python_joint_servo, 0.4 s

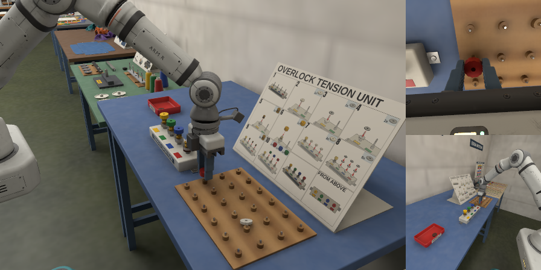R joints 43 45 86 0 50 -32, 507 -417 42, -1 1 -100, -18 -98 -1, 27. Torso joints 530. Camera 79 -982 497, 54 72 -44, 80 -60 -1
arm.servo_j([0.750, 0.780, 1.501, -0.001, 0.872, -0.566])
arm.gripper.move(0.027)
torso.move(0.530)

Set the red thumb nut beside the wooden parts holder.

arm.servo_j([0.748, 0.781, 1.505, -0.004, 0.865, -0.560])
arm.gripper.move(0.016)
